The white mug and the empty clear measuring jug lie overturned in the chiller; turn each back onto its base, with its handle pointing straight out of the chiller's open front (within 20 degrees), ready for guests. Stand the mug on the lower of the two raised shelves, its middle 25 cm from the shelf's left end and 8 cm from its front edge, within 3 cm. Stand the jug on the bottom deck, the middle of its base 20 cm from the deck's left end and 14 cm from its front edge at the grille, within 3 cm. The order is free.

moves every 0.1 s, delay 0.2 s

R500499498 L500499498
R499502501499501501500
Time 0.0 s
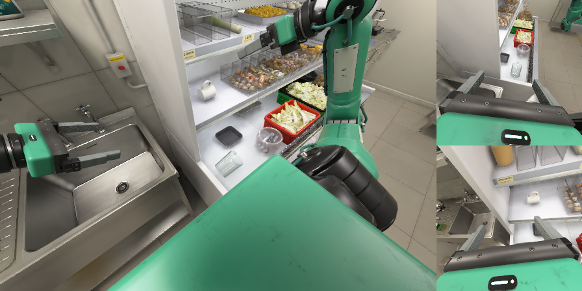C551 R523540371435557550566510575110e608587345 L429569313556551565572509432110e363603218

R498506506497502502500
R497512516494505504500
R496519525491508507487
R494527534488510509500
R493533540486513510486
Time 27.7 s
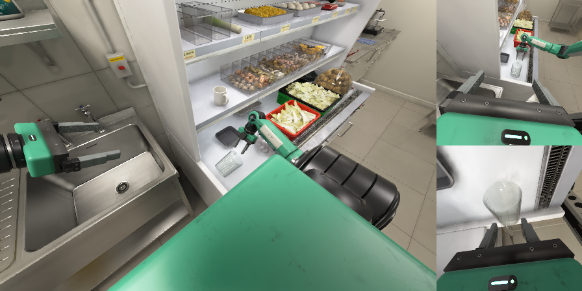C551 R527674381463587469563500422053e593633317 L429569313556551565572509432110e363603218

R478512485
R484512487
R489511490500500500484
R494508494
R497506496
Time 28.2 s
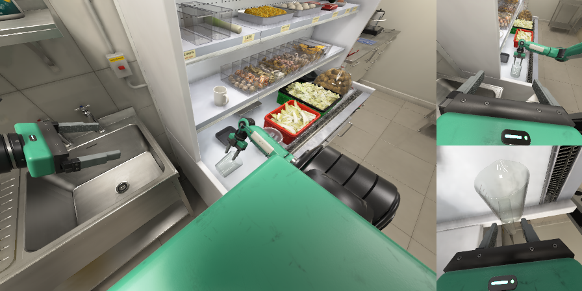C551 R515680374463587468563499422051e588637315 L429569313556551565572509432110e363603218

hold
R500500498
R500499499500500500463
hold
hold
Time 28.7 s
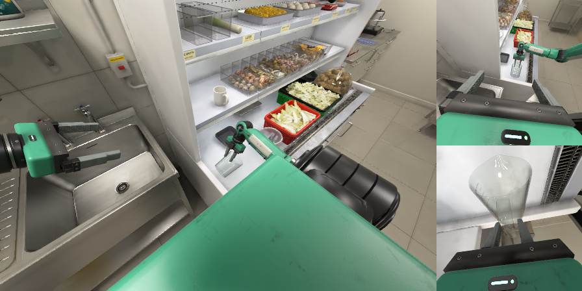C551 R514682373463587468563499422027e588638314 L429569313556551565572509432110e363603218

hold
R500498499
R500494499
R500488499e498500501
R500484499e499500502
R500483498e500499503
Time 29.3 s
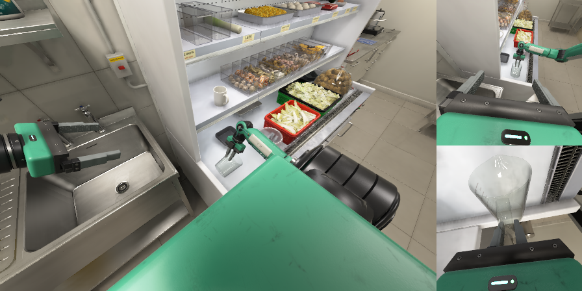C551 R514680373463587468563498422021e588638314 L429569313556551565572508432110e363603218

R500488499
hold
R500498499
hold
hold
R501498498502498500500
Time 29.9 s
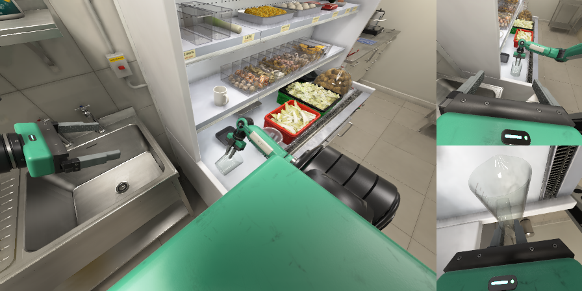C551 R514676373463587468563498422021e588637315 L429569313556551565572509432110e363603218

R502497497505496500500
R504496496509493499500
R506495494512490499500
R508495493516487498500
R510495492518485498500
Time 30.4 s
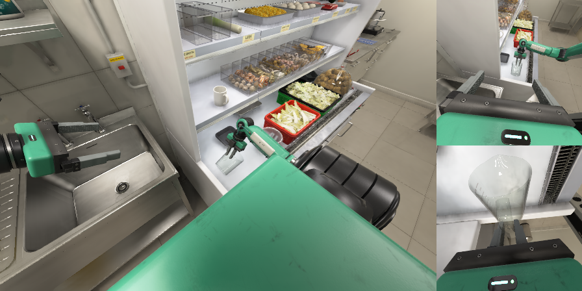C551 R515675372467591475570507429021e592635313 L429569313556551565572509432110e363603218

R511496493520484498500
R512497493520483498500
R512499493520483498500
R513500494520483498500
R514502496520484498500
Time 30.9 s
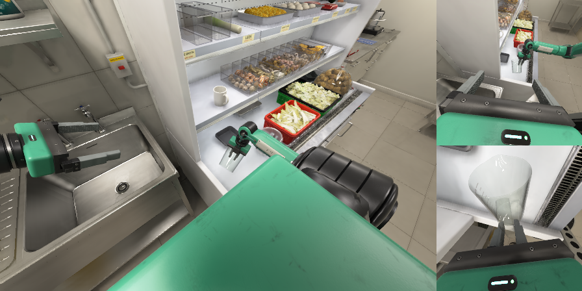C551 R521674368474596500588524459021e605629307 L429569313556551565572509432110e363603219

R515504497520484498500
R516505498520483498500
R516506498520483497500
R516508499520484497500
R517510501520484498500
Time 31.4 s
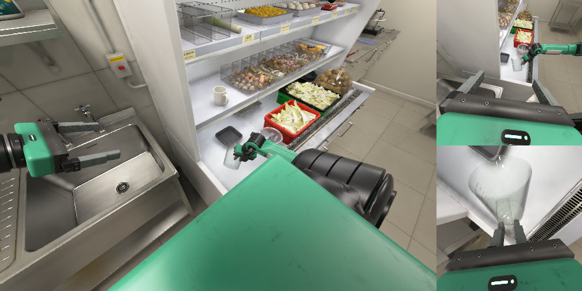C551 R528677367473592527596529497021e618621297 L429569313556551565572509432110e363603219

R517512502520483498500
R518513503520483498500
R518515505520484498500e506497473
R517517507520484498500e499506469
R517520507520484498500e496510472
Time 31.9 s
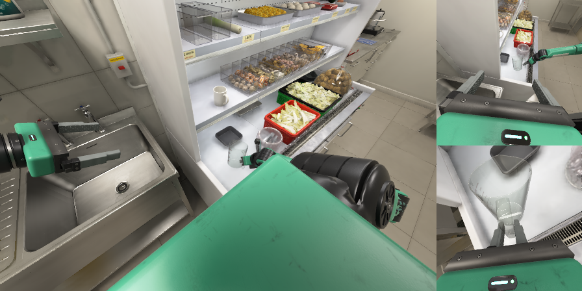C551 R537684369463579549591520536021e626615285 L429569313556551565572509432110e363603219

R516521507519485498500e496508481
R513520506516488498500e496506490
R510516505512491499500e496504497
R506512503507494500500e497504500
R503508501503497500500
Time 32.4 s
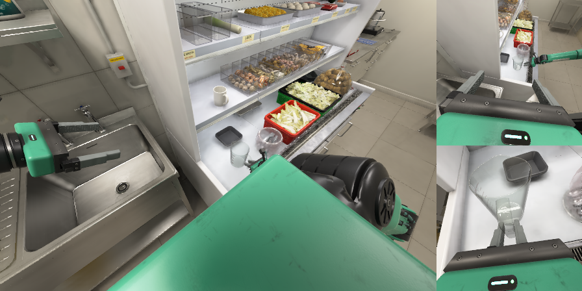C551 R544695373452563561580502561021e624618277 L429569313556551565572509432110e362603219

R501505500
R500502499501500500500
hold
R500501499
R500501499
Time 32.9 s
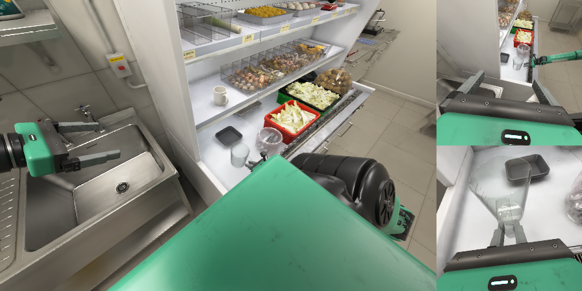C551 R545698374450561562578500563021e623619277 L429569313556551565572509432110e363603219

hold
R500499499500500500500
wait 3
R500499499500500500526
hold
hold
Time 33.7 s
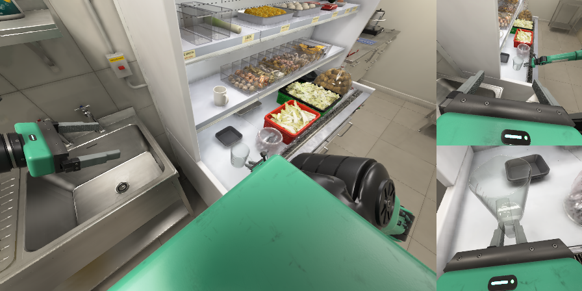C551 R545697374450561562578501563021e624619277 L429569313556551565572509432110e362603219

hold
hold
R502498497
R504495494500500499500
R508490488e504495486
R513484483e507490477
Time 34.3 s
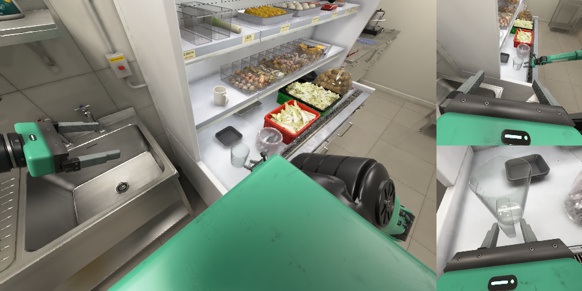C551 R545697373450561562578501563047e624618276 L429569313556551565572509432110e363603219

R517478478500500499500e510485473
R519472477498500498500e512480471
R519468479495500496500e511479473
R518465482493500494500e510479479
R515466486491500493500e506485483
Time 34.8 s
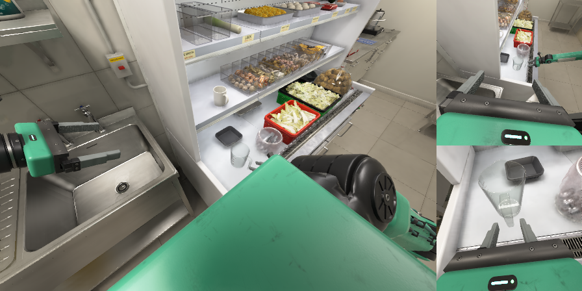C551 R553687364452564560578500563047e629609262 L429569313556551565572509432110e362603219

R512468490490500492500e500495486
R509474494491500493500e497502491
R506482496494500495500e498504496
R503490497497501498500e498503499
R502496498499501499500e499501500
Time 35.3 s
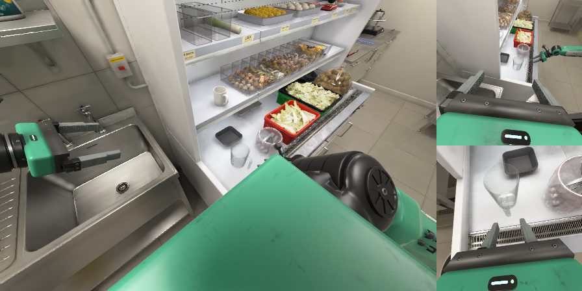C551 R560671359461578549578500563047e630606256 L429569313556551565572509432110e363604219

Re500500501
hold
hold
hold
hold
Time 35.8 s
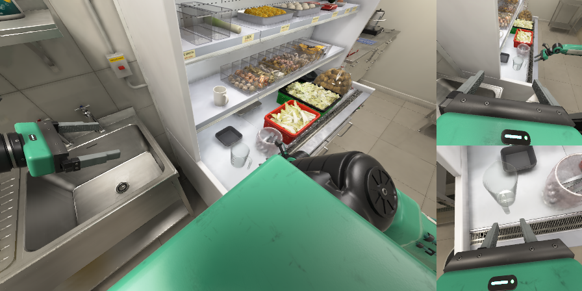C551 R561670358462580547578500562047e630606256 L429569313556551565572509432110e362603219

hold
hold
hold
hold
hold
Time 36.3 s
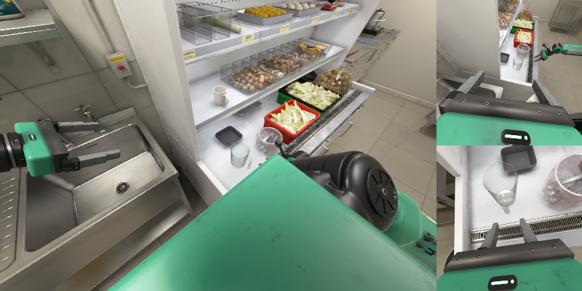C551 R561670358462580548578500562047e630606256 L429569313556551565572509432110e362603219

done
